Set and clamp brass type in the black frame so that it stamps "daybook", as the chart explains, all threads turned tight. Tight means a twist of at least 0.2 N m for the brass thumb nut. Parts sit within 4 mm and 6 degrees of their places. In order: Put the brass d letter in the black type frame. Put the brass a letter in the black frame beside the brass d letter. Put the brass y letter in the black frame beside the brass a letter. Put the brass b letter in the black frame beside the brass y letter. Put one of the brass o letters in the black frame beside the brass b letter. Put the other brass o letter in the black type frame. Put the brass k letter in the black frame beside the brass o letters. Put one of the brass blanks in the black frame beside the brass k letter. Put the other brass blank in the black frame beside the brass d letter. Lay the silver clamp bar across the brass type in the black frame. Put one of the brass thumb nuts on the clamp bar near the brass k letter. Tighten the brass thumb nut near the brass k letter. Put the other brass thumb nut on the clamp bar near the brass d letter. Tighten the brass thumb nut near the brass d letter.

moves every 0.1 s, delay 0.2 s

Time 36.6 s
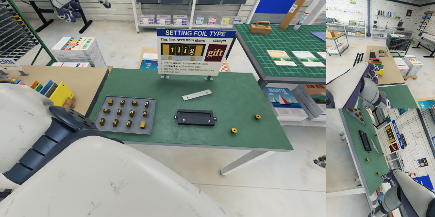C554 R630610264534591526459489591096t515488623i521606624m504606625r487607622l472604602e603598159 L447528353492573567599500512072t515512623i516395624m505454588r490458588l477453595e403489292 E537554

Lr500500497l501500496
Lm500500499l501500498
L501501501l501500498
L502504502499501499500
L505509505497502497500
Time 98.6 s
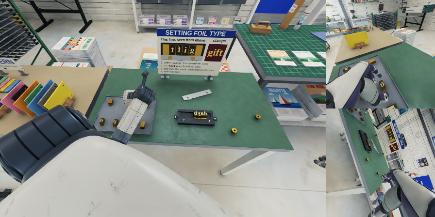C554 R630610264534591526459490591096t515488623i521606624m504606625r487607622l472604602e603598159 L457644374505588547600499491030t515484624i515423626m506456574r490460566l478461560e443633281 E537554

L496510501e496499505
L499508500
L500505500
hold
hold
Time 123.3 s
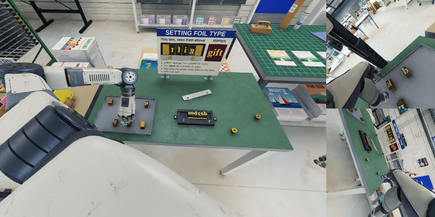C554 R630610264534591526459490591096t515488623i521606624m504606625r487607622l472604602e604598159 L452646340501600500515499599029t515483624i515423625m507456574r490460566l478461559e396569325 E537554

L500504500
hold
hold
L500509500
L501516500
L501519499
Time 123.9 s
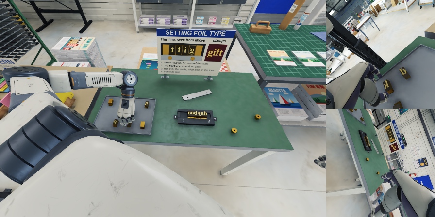C554 R630610264534591526459490591096t515488623i521606624m504606625r487607622l472604602e604598159 L452648340500600500515500599029t515483624i515423625m507456574r490460566l478461559e396571325 E537554

L501514500
L500509500
L500505500
L500502500
hold
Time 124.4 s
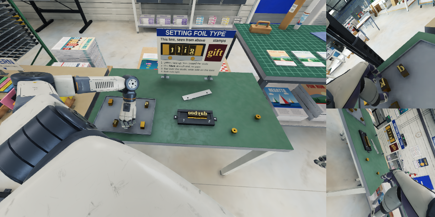C554 R630610264534591526459490591096t515488623i521606624m504606625r487607622l472604602e604598159 L452655340500600500515500599029t515483624i515423625m507456574r490460566l478461559e398575324 E537554

hold
Lt500495500i500505500
hold
hold
Lt500496500i500505500
hold
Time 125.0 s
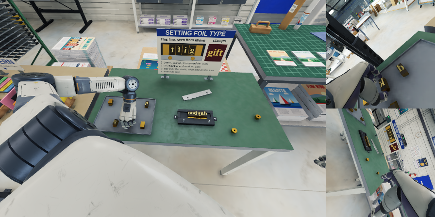C554 R630610264534591526459490591096t515488623i521606624m504606625r487607622l472604602e604598159 L452655340500600500515500599022t515479624i515428625m507456574r490460566l478461559e398575325 E537554

Lt500497500i500505500
Lt500497500i500499500
Lt500498500i500503500
Lt501492499i501510498m500500498r500500499l501500499
Lt501486497i502517496m500500497r500500497l501500497
L500496500t501484496i502517495m500500497
L500489500t501482495i502518495m500500497r500500497
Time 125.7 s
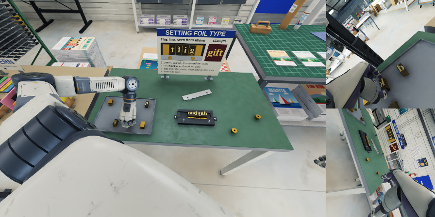C554 R630610264534591526459490591096t515488623i521606624m504606625r487607622l472604602e604598159 L452655340500600500515500599017t515476624i515432625m507456572r490460565l479461558e398575325 E537554

L504480501m500500497r500500497l501500497
L510472502501500500500m500500497
L523470503505499498500i503518495m500500497r500500497
L537474505511500495500m500500497r500500497l500500498
L552481507516500493500
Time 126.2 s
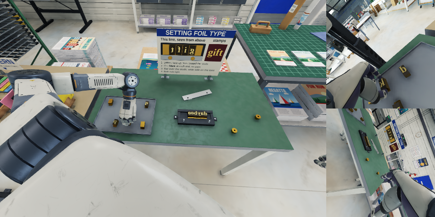C554 R630610264534591526459490591096t515488623i521606624m504606625r487607622l472604602e604598159 L455647340500600501515499599016t515475624i515432625m507456568r490460560l480461555e398572325 E537554

L562487509518500492500m500500497r500499498l500499498
L565492510515494492500
L564495510510483490500
L556497509505472488500m500499499r499499499l500499499
L545498507500466487500
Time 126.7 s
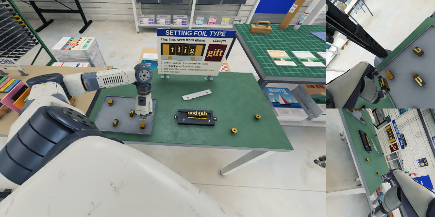C554 R630610264534591525459490591096t515488623i521606624m504606625r487607622l472604602e604598159 L482639345511596526509473596016t515475624i515432625m507456564r491459557l479460552e409585330 E537554

L535499506497463487500
L529499506494462487500r500499499l500499499
L525500506493462488500
L523500505493462488500
L522501504493462489500
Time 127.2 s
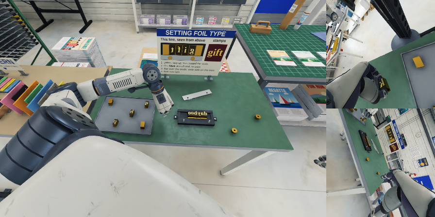C554 R630610264534591526459490591096t515488623i521606624m504606625r487607622l472604602e604598159 L503638349513595530444482581017t515475624i515432625m507455563r490458556l478459551e411592327 E537554

L520500504493462489500e495515484
L519500504492461490500
L518501504492461490500
L517501504492461491500
L516501503492461492500
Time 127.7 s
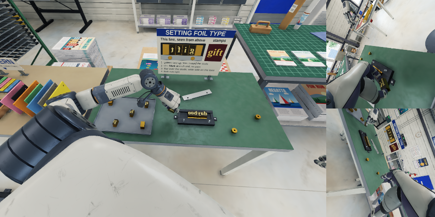C554 R630610264534591526459490591096t515488623i521606624m504606625r487607622l472604602e604598159 L512638351511596526407500538017t515475624i515432625m507455563r490458556l478458551e410599320 E537554

L516501503492461493500e518535474
L515502503492460494500e526541470
L514502503492460495500e533541469
L513502503492460496500e539539470
L513502503493461497500e545535471
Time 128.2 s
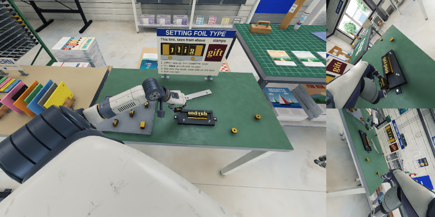C554 R630610264534591526459490591096t515488623i521606624m504606625r487607622l472604602e604598159 L520639352508598518405513473017t515475624i515432625m507455563r490458556l478458551e420616308 E537554

L513503503493460497500
L512504503493462498500
L510505502493463499500
L509505502493466501500
L508504501494469502500e543508491
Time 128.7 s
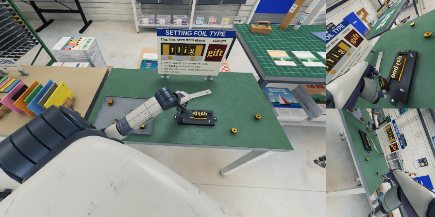C554 R630610264534591525459490591096t515488623i521606624m504606625r487607622l472604602e604598159 L527641354505599509447510416017t515475624i515432625m507455563r490458556l478458551e443630296 E537554

L507505501495474502500e531502502
L505506501496477502500e521498510
L504508502497482502500e514497512
L504510501497486502500e510497509
L503512501498492501500e505498505
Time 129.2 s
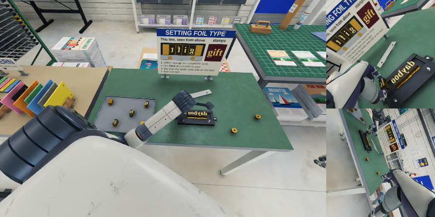C554 R630610264534591526459490591096t515488623i521606624m504606625r487607622l472604602e604598159 L530643354502600502485503401017t515475624i515432625m507455563r490458556l478458551e458631296 E537554

L502511500
L500508500
L499504500
hold
hold
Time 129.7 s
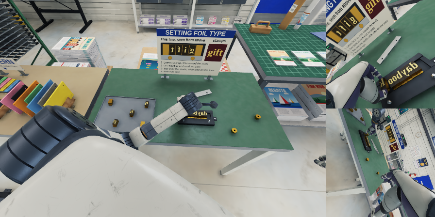C554 R630610264534591526459490591096t515488623i521606624m504606625r487607622l472604602e604598159 L531648354500600500494500400017t515475624i515432625m507455563r490458556l478458551e459631297 E537554

hold
L501504499500499500500
L502508499
L502508500
L501504502
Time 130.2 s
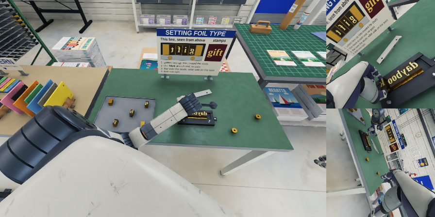C554 R630610264534591526459490591096t515488623i521606624m504606625r487607622l472604602e604598159 L531650354500600500495500400017t515475624i515432625m507455563r490458556l478458551e459631296 E537554

L500503502
L500504501
L501504500
L502502499
L502501499
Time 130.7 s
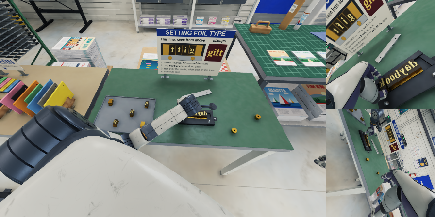C554 R630610264534591526459490591096t515488623i521606624m504606625r487607622l472604602e604598159 L531652355500600500495500400017t515475624i515432625m507455563r490458556l478458551e458631296 E537554

L501501500
hold
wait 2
Lt501491498i501509498
Lt500499500i500501500
Lt500502500i500498500
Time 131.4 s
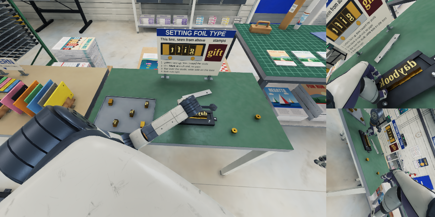C554 R630610264534591526459490591096t515488623i521606624m504606625r487607622l472604602e604598159 L532652355500600500495500400017t515476624i515432625m507455563r490458556l478458551e459631296 E537554

Lt500504500i500496500
Lt500508500i500491500m500501503r500501502l500501501
Lm500501506r500503503l500502505
Lt500504500i500495500r500501506l500501504
Li500499500m499500506r500501504l501502504
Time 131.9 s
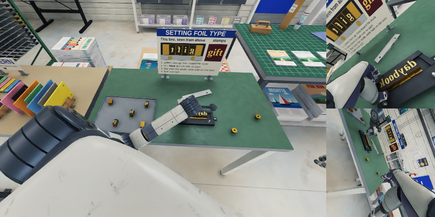C554 R630610264534591526459490591096t515488623i521606624m504606625r487607622l472604602e604598159 L532652355500600500495500400029t514484624i515423626m507456567r490460558l478460553e459631296 E537554

Lm499500505r500500503l501501504
Lm500500505r500500502l501501504
L500496500r500500502l500499503
L500489500r500500502l500500502
L495481501r500500502l500500501
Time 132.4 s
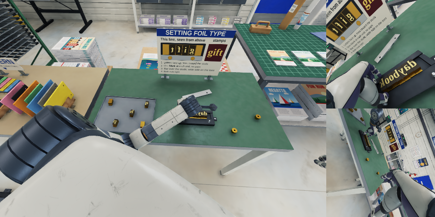C554 R630610264534591526459490591096t515488623i521606624m504606625r487607622l472604602e604598159 L531652355500600500495500400030t514484624i515422626m506456574r490460563l479461559e459631296 E537554

L486476502500499500500r500500502
L472476506500499499500
L457481509500499497500
L444487512499499495500e451497497
L435491513499499493500
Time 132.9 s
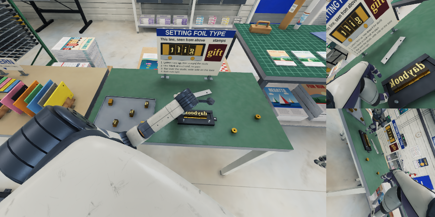C554 R630610264534591526459490591096t515488623i521606624m504606625r487607622l472604602e603598159 L522642357502600500496501400030t514484624i515422626m507456574r490460566l479461559e453630297 E537554

L430494515500499493500
L428497515500499492500
L428498515500499492500
L428499515500499492500
L428500515500499493500
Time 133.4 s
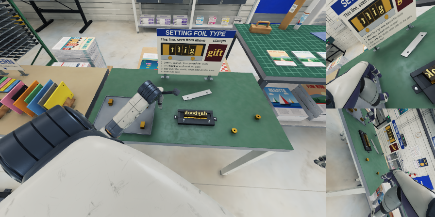C554 R630610264534591526459490591096t515488623i521606624m504606625r487607622l472604602e604598159 L490639363515599500498500400030t514484624i515422626m507456574r490460566l479461559e424626289 E537554

L428501515500499493500
L429501515500499492500
L428502515500499492500
L429503515500499492500
L433504514500498492500
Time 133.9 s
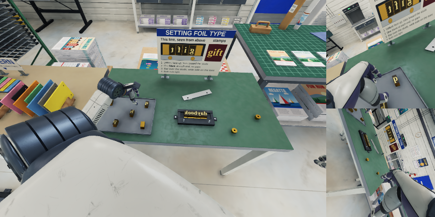C554 R630610264534591526459490591096t515488623i521606624m504606625r487607622l472604602e603598159 L452640371529596500499500400030t514484624i515422626m507456574r490460566l479461559e404617276 E537554

L440504512500498492500
L445505511500499493500
L452506510500499494500
L459508508500499494500
L468510506500499495500
